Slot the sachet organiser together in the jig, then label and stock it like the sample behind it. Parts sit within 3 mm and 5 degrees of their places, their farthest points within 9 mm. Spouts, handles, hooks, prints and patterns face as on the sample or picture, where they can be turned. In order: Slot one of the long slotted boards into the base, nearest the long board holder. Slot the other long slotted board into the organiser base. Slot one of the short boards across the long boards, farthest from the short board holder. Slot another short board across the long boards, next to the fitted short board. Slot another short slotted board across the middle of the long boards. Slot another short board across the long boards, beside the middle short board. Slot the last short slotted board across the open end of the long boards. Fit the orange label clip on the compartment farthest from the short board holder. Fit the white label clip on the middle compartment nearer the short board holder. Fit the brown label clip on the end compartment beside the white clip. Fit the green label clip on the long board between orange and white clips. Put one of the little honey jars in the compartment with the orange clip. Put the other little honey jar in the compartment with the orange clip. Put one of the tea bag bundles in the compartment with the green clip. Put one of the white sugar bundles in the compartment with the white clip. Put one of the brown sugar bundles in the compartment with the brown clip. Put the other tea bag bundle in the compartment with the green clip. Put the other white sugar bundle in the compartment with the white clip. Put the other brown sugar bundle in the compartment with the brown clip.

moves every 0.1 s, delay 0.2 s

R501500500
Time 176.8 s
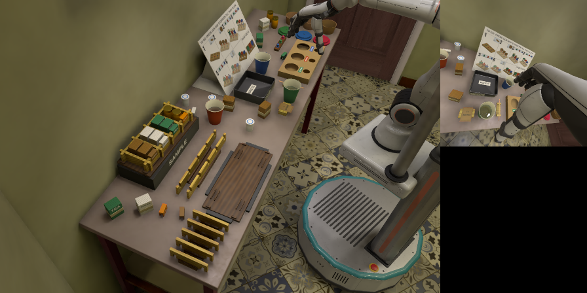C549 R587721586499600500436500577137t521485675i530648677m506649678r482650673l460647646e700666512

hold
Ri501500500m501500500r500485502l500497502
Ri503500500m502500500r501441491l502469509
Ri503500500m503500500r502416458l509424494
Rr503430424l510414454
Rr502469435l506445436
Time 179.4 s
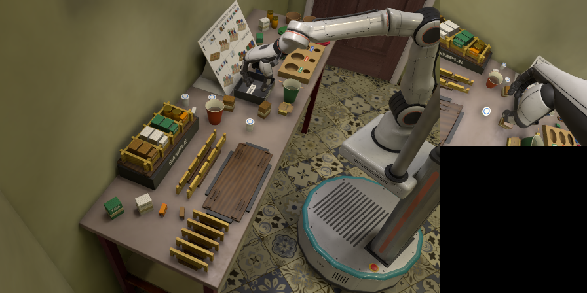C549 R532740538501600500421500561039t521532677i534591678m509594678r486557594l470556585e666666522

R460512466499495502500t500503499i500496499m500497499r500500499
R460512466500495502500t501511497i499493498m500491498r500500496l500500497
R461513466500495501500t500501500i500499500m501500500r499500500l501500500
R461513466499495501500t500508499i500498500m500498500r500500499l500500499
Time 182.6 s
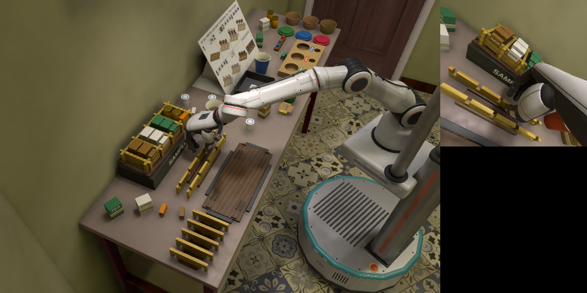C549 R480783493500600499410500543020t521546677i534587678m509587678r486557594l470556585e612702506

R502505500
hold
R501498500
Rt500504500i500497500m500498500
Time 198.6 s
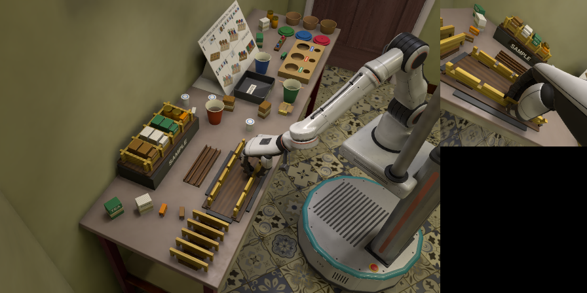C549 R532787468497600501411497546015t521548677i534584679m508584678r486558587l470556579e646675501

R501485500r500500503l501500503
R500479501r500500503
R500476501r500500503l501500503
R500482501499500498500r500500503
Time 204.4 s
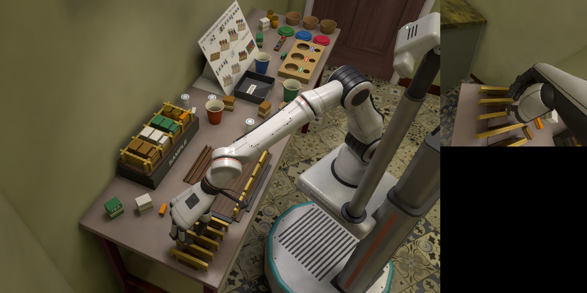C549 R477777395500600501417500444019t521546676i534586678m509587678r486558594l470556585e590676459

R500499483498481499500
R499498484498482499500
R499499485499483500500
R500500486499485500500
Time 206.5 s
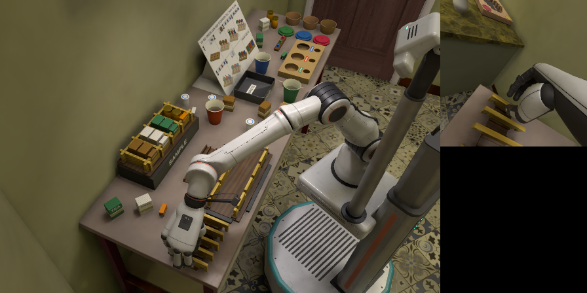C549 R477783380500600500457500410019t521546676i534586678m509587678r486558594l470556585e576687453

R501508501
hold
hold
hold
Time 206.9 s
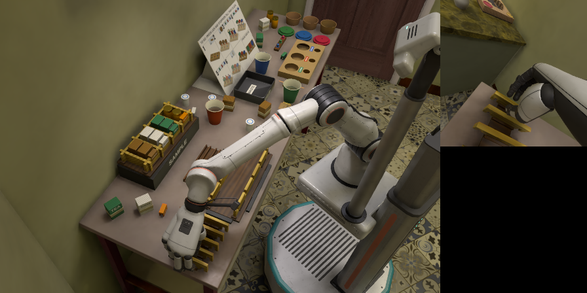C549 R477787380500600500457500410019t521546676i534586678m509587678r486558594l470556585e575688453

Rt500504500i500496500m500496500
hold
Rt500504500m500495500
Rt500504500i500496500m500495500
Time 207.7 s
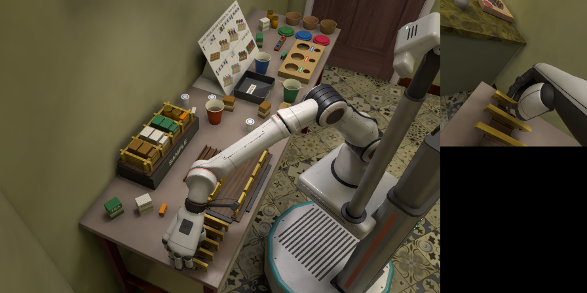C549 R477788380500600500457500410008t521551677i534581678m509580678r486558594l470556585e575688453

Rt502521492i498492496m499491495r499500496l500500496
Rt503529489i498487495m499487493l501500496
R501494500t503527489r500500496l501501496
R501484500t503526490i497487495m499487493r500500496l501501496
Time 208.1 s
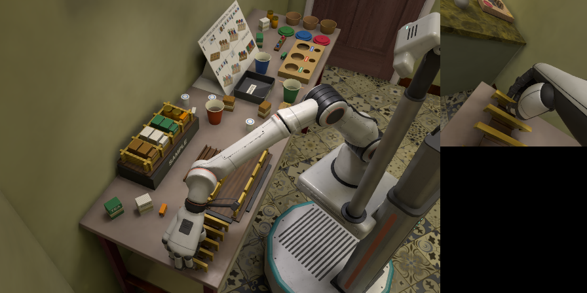C549 R477788380500600500457500410005t521553676i534580677m509579678r486558591l470556582e575688453

R502471503r500501496
R503460508r500501496l500501497
R507461519m499487494r500501496l500501497
R513472535
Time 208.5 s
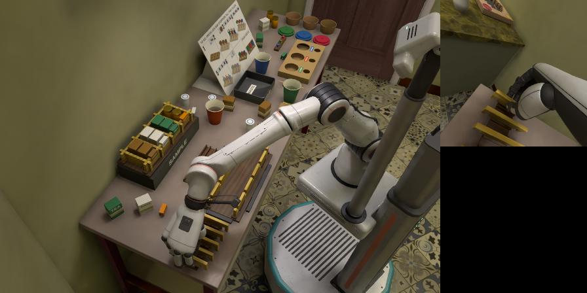C549 R477781381500600500457500410004t521554676i533580677m509579677r486558586l470557578e577686454

R517486547r500501496l500501497
R518494552
R518499552
R518501553t502526490r499502498l500501499
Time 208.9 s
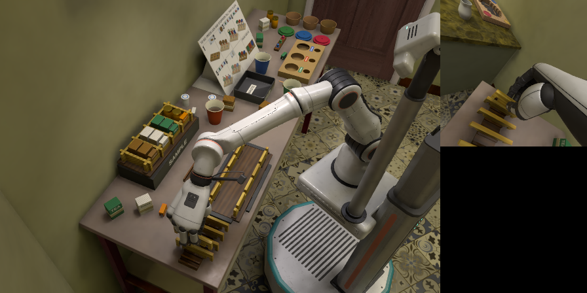C549 R481769394499600499457499410004t521554676i533580677m509579678r486559582l469558575e585678461

R519501554
R519500553
R519500553
R519500553
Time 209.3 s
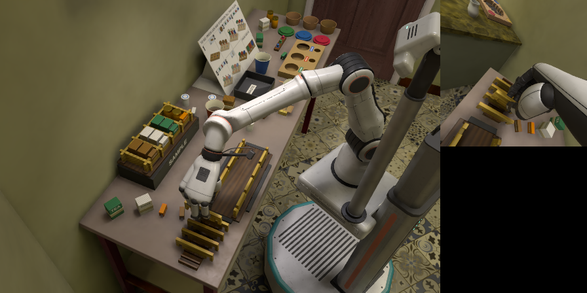C549 R490769419499600499457499410004t521554676i533580677m509579678r486561579l469559573e597671472

R520500553
R521500551
R523501551
R524501550
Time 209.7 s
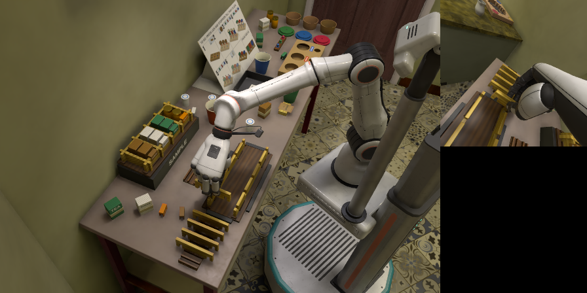C549 R497769439499600499457499410004t521554676i533580677m509579678r486561579l469559572e603668476

R527502550
R529502548
R531502547
R532502545
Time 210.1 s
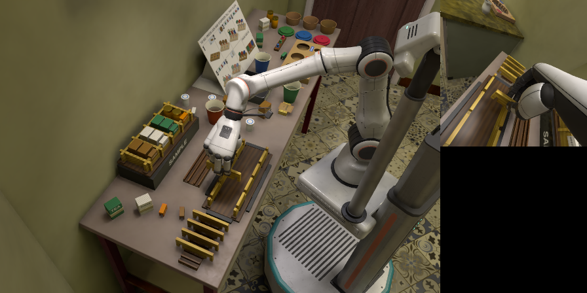C549 R507770461499600499457499410004t521554676i533580677m509579678r486561579l469559572e611666480

R534503544
R536503543
R536504541
R534503537
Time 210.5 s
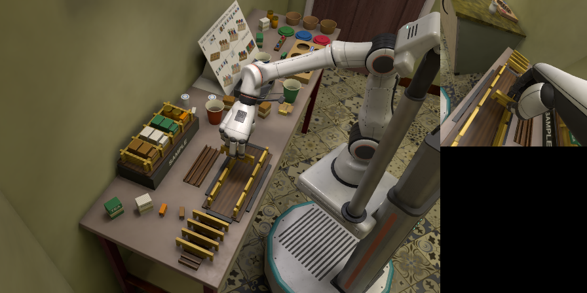C549 R520771480498600499457499410004t521554676i533580677m509579678r486561579l469559572e619665482

R529503531
R520502522
R512501513500500498500
R506501506
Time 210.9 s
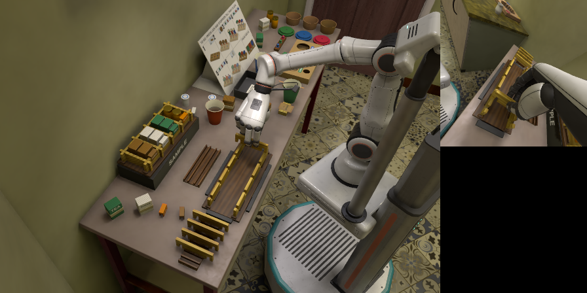C549 R535772497498600499457499410004t521554676i533580677m509579678r486561579l469559572e625664481

hold
hold
hold
R501502502499498501500
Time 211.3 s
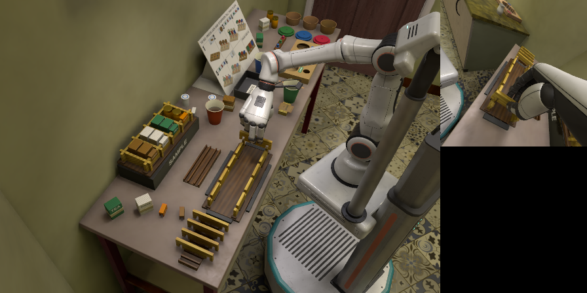C549 R537773499500600499457499410004t521554676i533580677m509579678r486561579l469559572e625664482

R501505504498498502500
R500504503498499501500t501525490
hold
R501499500
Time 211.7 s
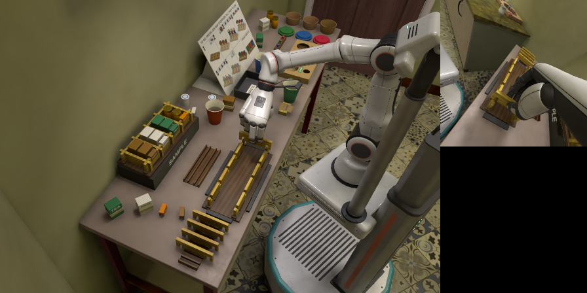C549 R537774500498600498458498409004t521554676i533580677m509579678r486561579l469559572e623664483

hold
hold
hold
R501500500500500501500
R501502500
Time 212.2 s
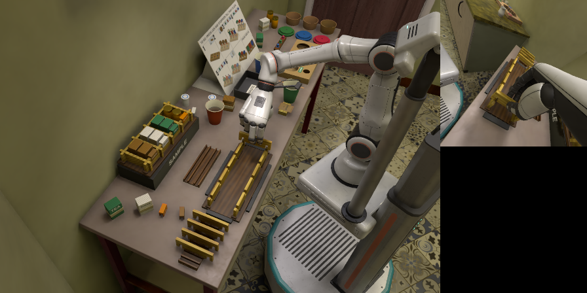C549 R537774500499600497459497409004t521554676i533579677m509579678r486561579l469559572e623664483

R501508500
R501514500
R501517500
R501517500
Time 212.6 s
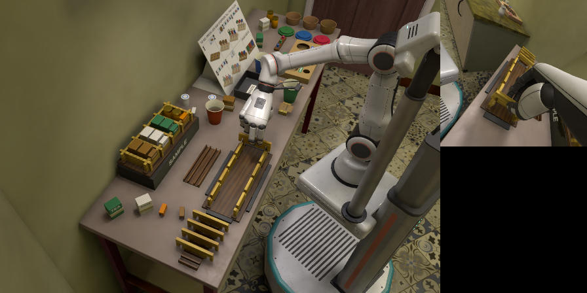C549 R537777500498600497459497409004t521554676i533579677m509579678r486561579l469559572e622664483

R501518500
R501517500500500501500
R502517500
R502514500
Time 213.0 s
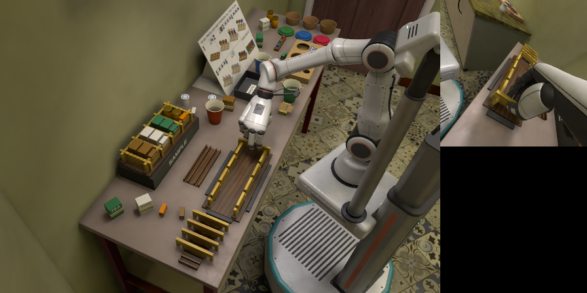C549 R537784500498600497459496409004t521554676i533579677m509579678r486561579l469559572e619665486

R502509500
Rt504526490
hold
hold
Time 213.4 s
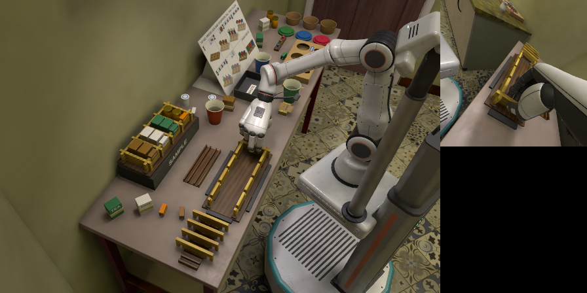C549 R537787500497600497458496409004t521554676i533579677m509579677r486561579l469559572e617665487

R501504500
R501500500t503520493i498491497m499490496
R501500500t501507498i499497499m500497499
Rt500499500i500501500m500500499
Rt500499500m500501500
Rt500499500i500502500m500502500
Rt500499500m500502500
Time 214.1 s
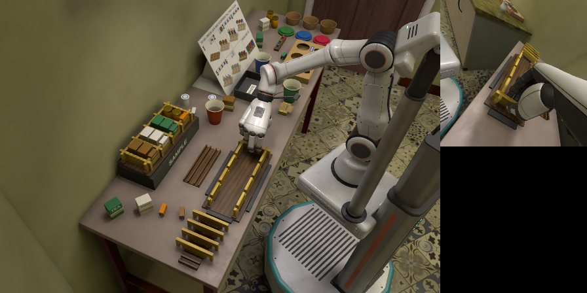C549 R537787500497600497459496409007t521552676i533580677m509580678r486561579l469559572e617665487

Rt500499500i500502500
Ri500501500
Ri500499500
Ri500499500
R500498500
R500490499
R499482496
R492481483r501500500l499500500
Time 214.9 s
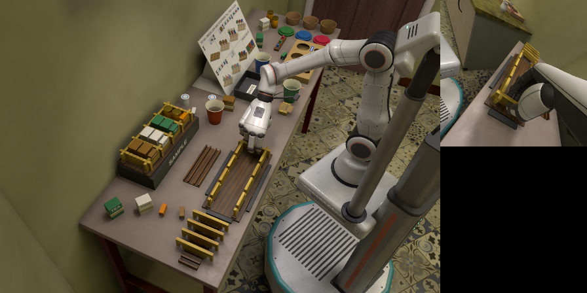C549 R537787500497600497459496409010t521550676i533582677m509582678r486561579l469559572e617665487

R484486469t500499500i500502500m500502500
R479493459500500499500t500498500i500503500m500504500r501497504l500500503
R478496455t501497500i501504500r499497509l502497507
R478498454r499497509l503495506
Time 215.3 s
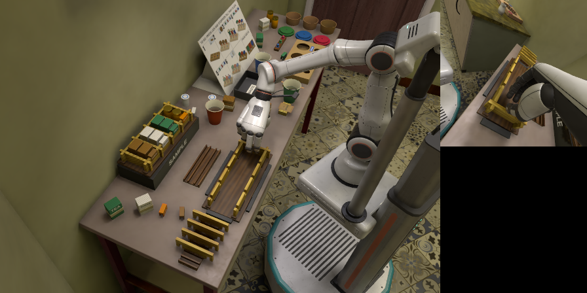C549 R532780491498600497459497409012t520550676i533583677m509583678r487560579l467559572e620665483

R477498454500500501500r499499504l501498506
R477498454r500500503l500501504
R477498453r500500503l500501504
R477498453499501501500
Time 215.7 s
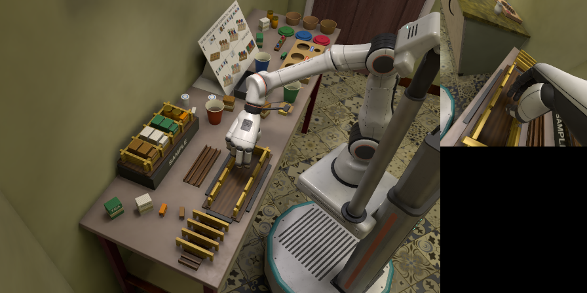C549 R521779471500600499459499409018t521547676i534586677m509586678r486557588l469556580e617665481

R477498454r500500503
R477498453r500500503l501499501
R477498453l501499501
R477498453500501502500
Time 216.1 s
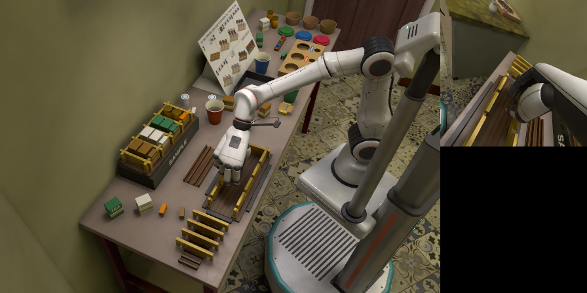C549 R513779453500600499458499409018t521547676i534586677m509586678r486557592l469556584e612666479

R476498453
R476498454499500501500
R476498454499500501500
R477499453
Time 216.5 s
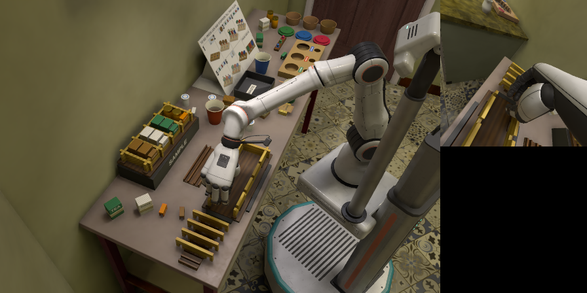C549 R502778432500600500458500409018t521547676i534586677m509586678r486557594l470555585e604668475

R477498453
R476498453
R476498454499501501500
R479499458
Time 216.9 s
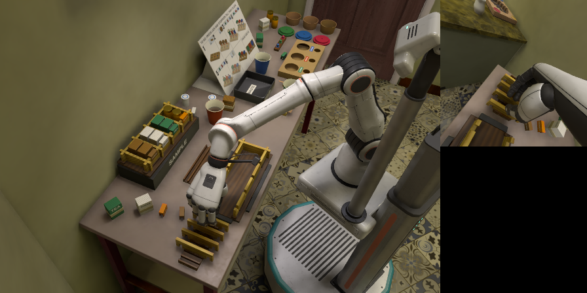C549 R492778412501600500458500409018t521547676i534586677m509586678r486557594l470555585e593673468

R481499463
R487504476
R494509488499500501500
R498508497
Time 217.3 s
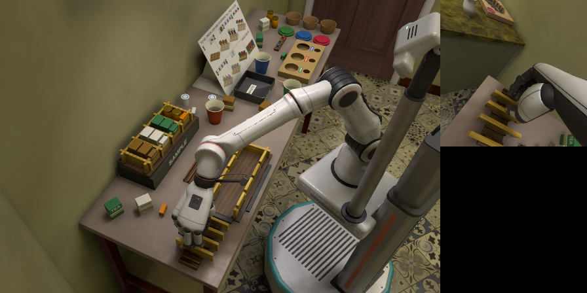C549 R483777393501600500457501410018t521547676i534586677m509586678r486557594l470555585e583680460

hold
hold
hold
R501505500
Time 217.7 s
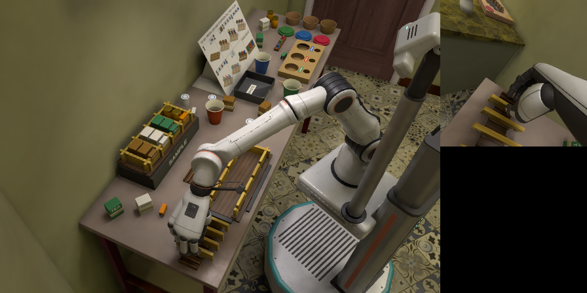C549 R481780390501600500457500410018t521547676i534586677m509586678r486557594l470555585e581682458

R501511499
R501515499
R501514500
R502511501
